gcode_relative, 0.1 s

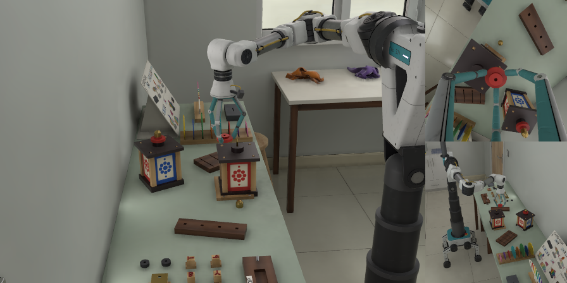R 447 -411 224, 0 0 -100, 99 14 0, 46, tips 0 -30 199, 25 15 198, -25 15 199. Base. Camera 554 1106 872, -4 -92 -40, -100 6 -3

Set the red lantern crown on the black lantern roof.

G91 G1 X-9.1 Y-7.1 Z-2.7 A0.1 B-0.2 C-1.5 S31.1
